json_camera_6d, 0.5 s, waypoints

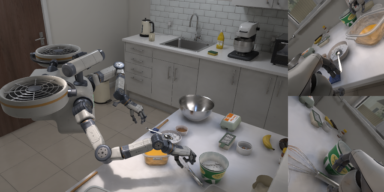R 219 348 1312, 32 88 34, 92 -38 12, 38, tips 14 20 124, 23 73 125, 6 74 125, -10 40 66, -21 39 59. L -32 167 1658, 21 91 35, -90 4 44, 30, tips 15 -24 124, 23 -69 125, 6 -70 125, -10 -41 66, -21 -40 59. Camera 975, 1 -90 -44
{"right": {"position": [0.219, 0.348, 1.312], "rotation": [-0.235, -0.275, 0.932, 0.917, -0.381, 0.119], "gripper": 0.038, "thumb": [0.014, 0.020, 0.124], "index": [0.023, 0.073, 0.125], "middle": [0.006, 0.074, 0.125], "ring": [-0.010, 0.040, 0.066], "little": [-0.021, 0.039, 0.059]}, "left": {"position": [-0.032, 0.167, 1.658], "rotation": [-0.387, 0.404, -0.829, -0.898, 0.039, 0.438], "gripper": 0.030, "thumb": [0.015, -0.024, 0.124], "index": [0.023, -0.069, 0.125], "middle": [0.006, -0.070, 0.125], "ring": [-0.010, -0.041, 0.066], "little": [-0.021, -0.040, 0.059]}}

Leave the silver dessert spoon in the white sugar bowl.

{"right": {"position": [0.219, 0.348, 1.312], "rotation": [-0.235, -0.275, 0.932, 0.917, -0.381, 0.119], "gripper": 0.038, "thumb": [0.015, 0.020, 0.124], "index": [0.023, 0.073, 0.125], "middle": [0.006, 0.074, 0.125], "ring": [-0.010, 0.040, 0.065], "little": [-0.021, 0.039, 0.059]}, "left": {"position": [-0.030, 0.196, 1.671], "rotation": [-0.387, 0.404, -0.829, -0.898, 0.039, 0.438], "gripper": 0.031, "thumb": [0.015, -0.024, 0.124], "index": [0.023, -0.069, 0.125], "middle": [0.006, -0.069, 0.125], "ring": [-0.010, -0.041, 0.066], "little": [-0.022, -0.040, 0.059]}}
